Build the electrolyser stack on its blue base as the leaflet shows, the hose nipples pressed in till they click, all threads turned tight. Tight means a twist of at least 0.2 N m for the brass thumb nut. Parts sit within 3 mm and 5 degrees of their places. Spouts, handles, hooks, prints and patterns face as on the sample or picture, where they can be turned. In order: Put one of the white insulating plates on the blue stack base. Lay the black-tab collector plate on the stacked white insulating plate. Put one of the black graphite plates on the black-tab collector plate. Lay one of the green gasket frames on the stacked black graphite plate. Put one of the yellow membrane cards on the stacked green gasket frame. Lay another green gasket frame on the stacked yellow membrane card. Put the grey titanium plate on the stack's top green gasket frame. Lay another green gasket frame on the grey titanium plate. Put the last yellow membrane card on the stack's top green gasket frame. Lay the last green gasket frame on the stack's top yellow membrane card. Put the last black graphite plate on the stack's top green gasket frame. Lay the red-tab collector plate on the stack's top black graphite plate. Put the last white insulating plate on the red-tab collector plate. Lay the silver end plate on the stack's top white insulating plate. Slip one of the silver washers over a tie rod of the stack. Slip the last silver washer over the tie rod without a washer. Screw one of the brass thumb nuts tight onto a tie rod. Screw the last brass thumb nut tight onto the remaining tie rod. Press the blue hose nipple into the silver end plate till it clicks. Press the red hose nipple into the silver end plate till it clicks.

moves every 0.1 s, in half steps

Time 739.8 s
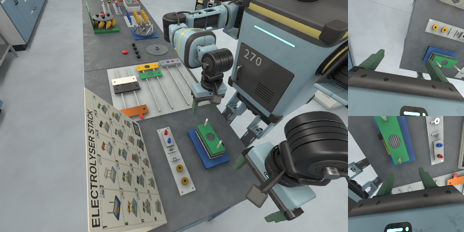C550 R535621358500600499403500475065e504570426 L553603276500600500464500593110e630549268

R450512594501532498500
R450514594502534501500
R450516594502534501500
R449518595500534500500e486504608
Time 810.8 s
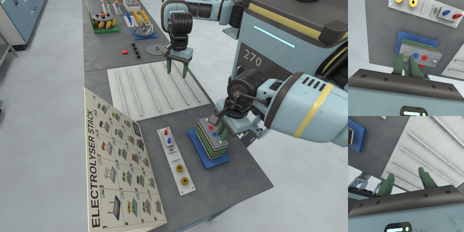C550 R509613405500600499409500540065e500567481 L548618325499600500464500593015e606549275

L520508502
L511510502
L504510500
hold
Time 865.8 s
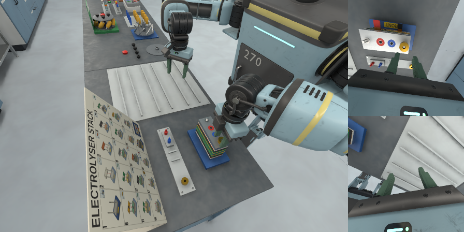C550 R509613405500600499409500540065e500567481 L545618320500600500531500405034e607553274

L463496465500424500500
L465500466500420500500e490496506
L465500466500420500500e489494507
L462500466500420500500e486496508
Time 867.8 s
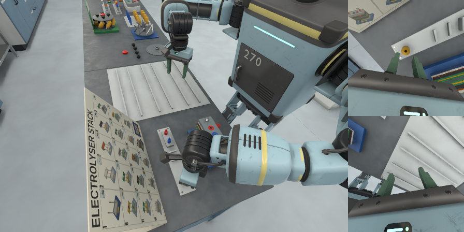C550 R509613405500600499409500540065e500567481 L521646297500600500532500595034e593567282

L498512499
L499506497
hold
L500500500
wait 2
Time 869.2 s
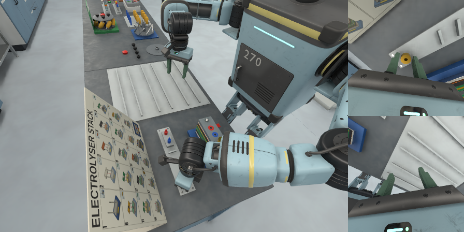C550 R509613405500600499409500540065e500567481 L519655297500600500542500591034e590571284

L500504500500500500488
hold
L500500500
hold
L500498500
L500484500
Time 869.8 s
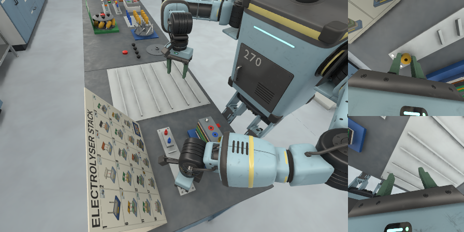C550 R509613405500600499409500540065e500567481 L519655298500600500542500591025e590572284

L500464500
L500438500500490500500
L502420501500476500500e509454492
L501416503500456500500e508450493
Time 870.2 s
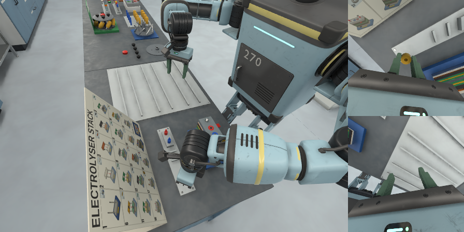C550 R509613405500600499409500540065e500567481 L519643297500600500534500594025e592565282

L505424507501442498500e507456495
L508434518501436498500e510464494
L511436529500436500500e509462496
L517448542500436500500e508466498
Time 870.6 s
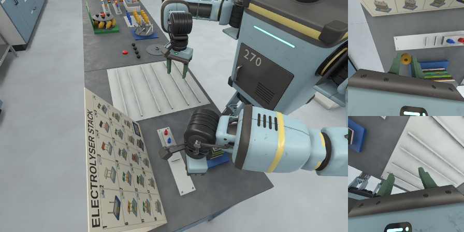C550 R509613405500600499409500540065e500567481 L520628301500600500490500599025e594556281

L523460553500436500500e507472500
L524470558500436500500e503476502
L525476561501434498500e501476503
L526480563501434498500e497478505
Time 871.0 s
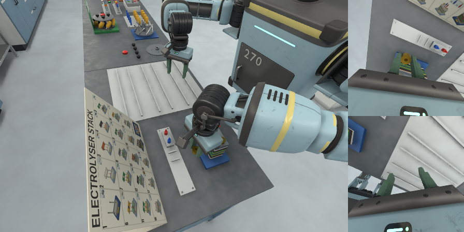C550 R509613405500600499409500540065e500566481 L525621313500600500445500584025e595551281

L526478563500434500500e496478507
L525474565502436501500e495474509
L526482563502436501500e491478511
L526484563500434500500e489478515
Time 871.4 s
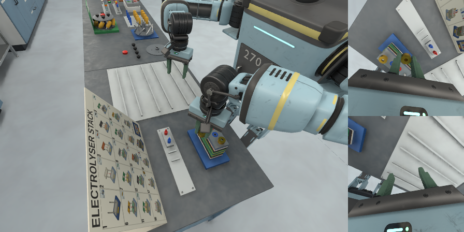C550 R510614405500600500409500540065e499567481 L531616327500600500413499549025e593546283

L525482565500434500500e487476518
L526490566501436498500e483478520
L526496563501440498500
L522496554500456500500
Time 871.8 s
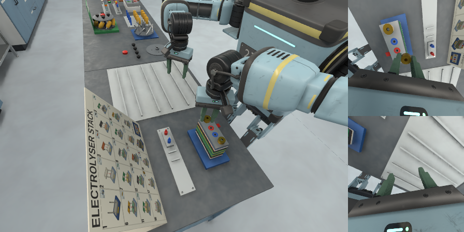C550 R509613405500600499409500540065e500566481 L536614341500600500400500505025e590541288

L520498546502474501500
L514502536
L510504527500496500500
L507506516
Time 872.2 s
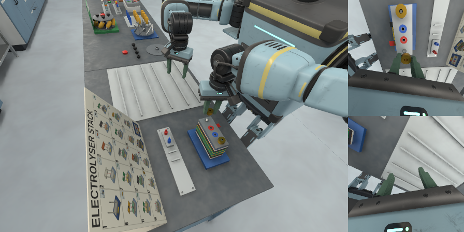C550 R509613405500600499409500540065e500566481 L540614349500600500400500493025e587540290

L504508509
hold
hold
hold
hold
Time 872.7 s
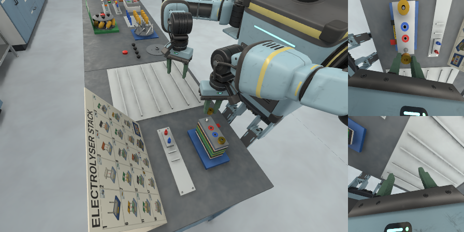C550 R509613405500600499409500540065e500566481 L540615350500600500400500493025e587540291

hold
L500502500
L500508500
L500512500
L500510500
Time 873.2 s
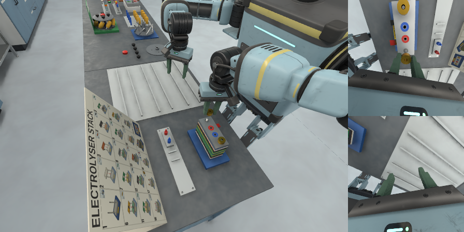C550 R509613405500600499409500540065e500566481 L540617350500600500400500493025e586541291

L500508500
L500510500
L500510500
L500510500
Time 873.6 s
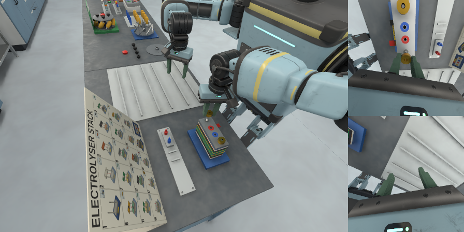C550 R509613405500600499409500540065e500566481 L540619350500600500400500493025e586542291

L500510500
L500510500
L500510500
L500510500
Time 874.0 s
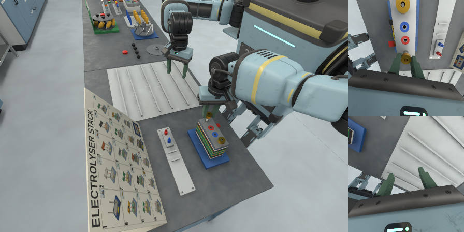C550 R509613405500600499409500540065e500566481 L540621350500600500400500493025e585543291

L500510500
L500510500
L500510500
L500510500
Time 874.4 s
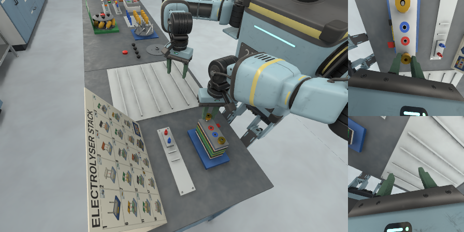C550 R509613405500600499409500540065e500566481 L540623350500600500400500493025e585545291

L500510500
L500510500e497498501
L500508500
hold
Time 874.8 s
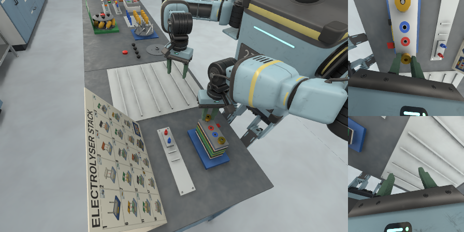C550 R510613405500600499409500540065e499567481 L540625350500600500400500493025e584545291

L500500500
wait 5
L498500499500500500504
hold
L498500499500518500500
L498500499500552500500
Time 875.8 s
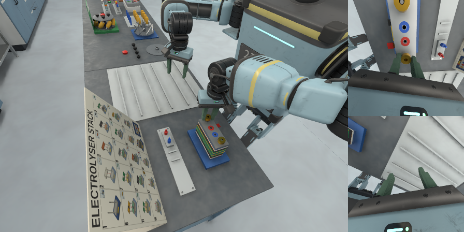C550 R510613405500600499409500540065e499567481 L540625350500600500400500497025e584545291

L500500500500580500500
L500500500500598500500e501508498
L498500499500606500500
L498500499500608500500
